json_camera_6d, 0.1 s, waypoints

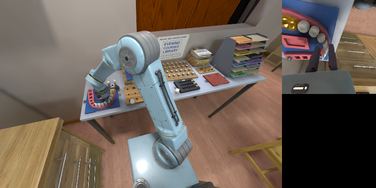R -236 41 645, 0 63 77, 58 63 -51, 23. Base. Head -14 51. Camera 1533, 0 -63 -78
{"arm": {"position": [-0.236, 0.041, 0.645], "rotation": [0.814, -0.447, 0.371, 0.581, 0.631, -0.514], "gripper": 0.023}, "base": [0.000, 0.000, 0.000], "head": [-0.251, 0.890]}

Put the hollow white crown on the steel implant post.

{"arm": {"position": [-0.195, 0.032, 0.640], "rotation": [0.879, -0.366, 0.306, 0.477, 0.681, -0.555], "gripper": 0.040}, "base": [0.000, 0.000, 0.000], "head": [-0.251, 0.890]}
